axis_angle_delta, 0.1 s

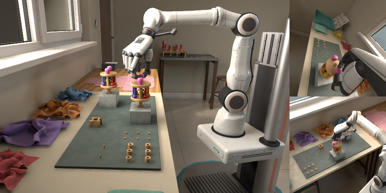R 536 -6 188, 0 0 -100, 75 66 0, 11, tips 24 44 154, 25 89 157, 9 62 105, -14 57 93, -30 55 84. Base. Camera 745 937 410, -23 -93 -30, -97 23 1

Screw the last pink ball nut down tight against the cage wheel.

position: -0.1 0.0 0.1; rotation: 0.23 0.24 -0.94 1.5; gripper: 0.9; thumb: 0.0 0.0 0.0; index: 0.1 -0.5 0.0; middle: 0.0 0.0 0.0; ring: 0.0 0.0 0.0; little: 0.1 0.0 0.0
base: 0.0 0.0 0.0
